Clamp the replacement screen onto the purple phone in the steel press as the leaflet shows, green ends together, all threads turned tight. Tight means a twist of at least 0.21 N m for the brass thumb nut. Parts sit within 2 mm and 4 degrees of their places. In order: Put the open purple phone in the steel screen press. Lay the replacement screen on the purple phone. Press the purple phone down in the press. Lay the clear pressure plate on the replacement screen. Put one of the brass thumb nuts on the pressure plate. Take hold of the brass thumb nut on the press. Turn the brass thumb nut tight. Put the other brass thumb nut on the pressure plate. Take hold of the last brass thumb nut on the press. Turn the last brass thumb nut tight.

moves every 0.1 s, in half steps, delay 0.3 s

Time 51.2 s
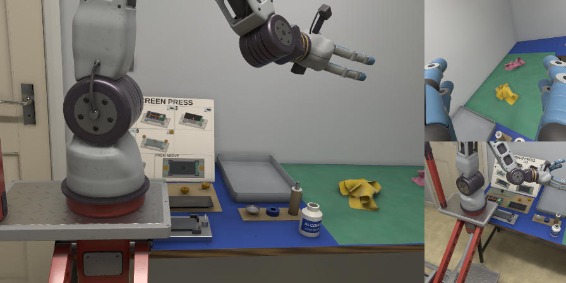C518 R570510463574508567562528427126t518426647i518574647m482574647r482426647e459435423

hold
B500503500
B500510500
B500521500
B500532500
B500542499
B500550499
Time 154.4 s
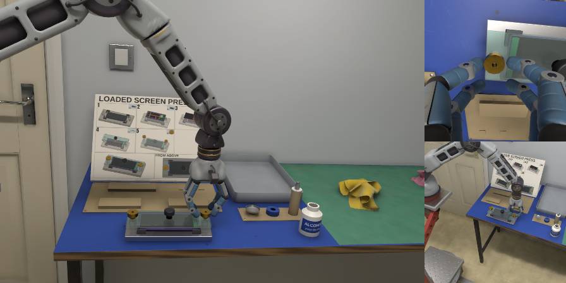C518 R502618472500600500403500477030t518477646i518523647m482523647r482477647e442487446

R508500500500550500500t500499500i500495500m500495500r500504500
R513500499500580500500t500506498i500491497m500491497r500508497
R518500496500608500500t500514495i500482493m500483493r500517493
R519500493499620499500t500520492i500475488m500477488r500524488
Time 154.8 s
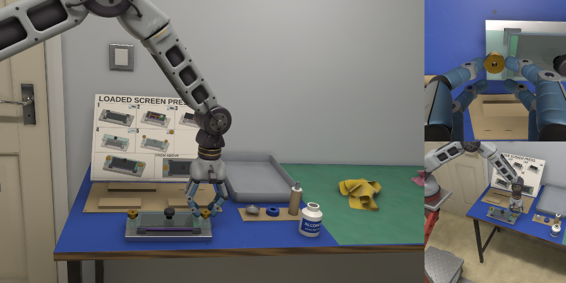C518 R503618473500600500400500491024t518480647i518520647m482518647r482483647e443488446

R516500490499622499500t500518492m500483491r500518491
R513500488500622500500t500519492i500473487m500486493r500514493
R509498483500624500500i500474488m500487494
R505498482500624500500i500473488m500486494
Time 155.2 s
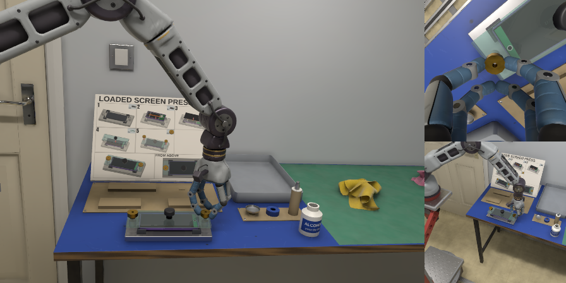C518 R506618471500600500423500563020t518482646i518518646m482506642r482495642e444490445

R502498482499622499500
R496498482500622500500
R492498483500622500500t500518493i500475489m500488494r500513494
R489498486500624500500
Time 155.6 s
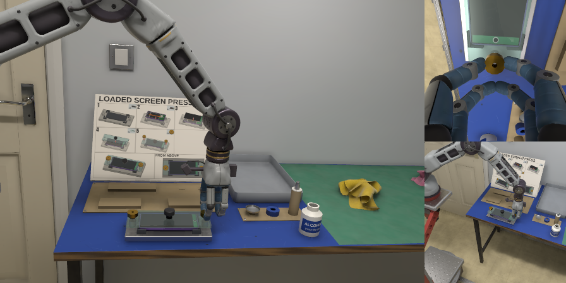C518 R508618468500600500502500600020t518482646i518518646m482506642r482495642e445489443

R486498488499624501500t501517494i500476490m500489495r500512495
R483498491500622500500t501516494i500477490m500490495r500511495
R482498495500622500500t501515494i500478491m500491496r500509495
R480498500500624500500t500514495i500480492m500493497r500507496
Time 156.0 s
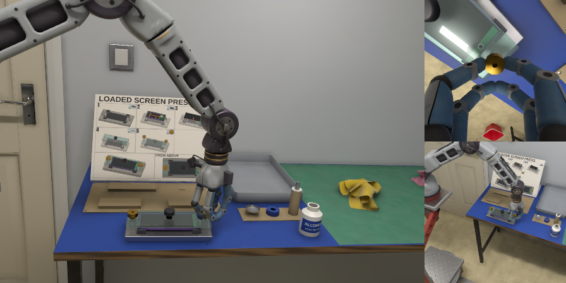C518 R506618465500600500572500570020t518482646i518518646m482505642r482494643e444488442

R480498505500624500500t500512495i500482493m500495497r500506497
R483498508500622500500t500511496i500483494m500496498r500505498
R484498512500622500500i500484494m500497498r500504498
R487498515500622500500m500497499
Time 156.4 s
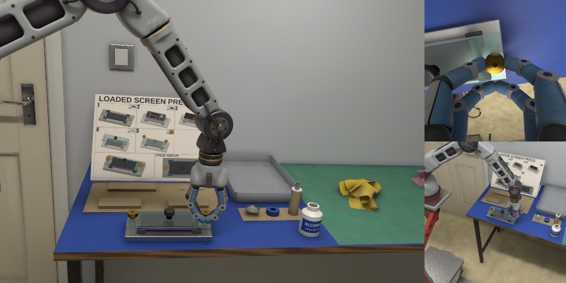C518 R502618464500600500597500476021t518482647i518518647m482506643r482494643e443485441

R491498517500622500500
R495498518500624500500t500510497i500484494r500503499
R500498520500624500500
R502498520500622500500m500497499
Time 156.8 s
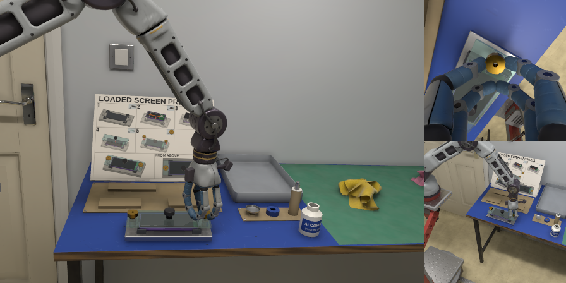C518 R499618466500600500543500410021t518482647i518519647m482507643r482494643e441484443

R507498519500620500500t500509496i500485494m500498499r500502499
R508500514499606499500t500508497i500487496m500499500r500501500
R510500510499586499500t500507497i500488496m500501500r500499500
R506498506500550500500
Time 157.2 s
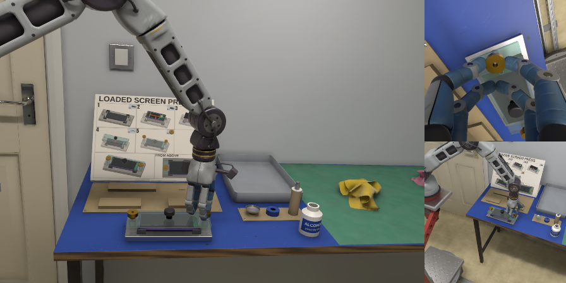C518 R499618470500600500456500410021t518482647i518519647m482507643r482494643e441485445

R501498501500518500500r500501500
Rt500508497i500486495m500498499r500502499
R500498500500500500500t500510496i500484494m500496498r500504498
R500498500500498500500t500508498i500488496m500497499r500503499
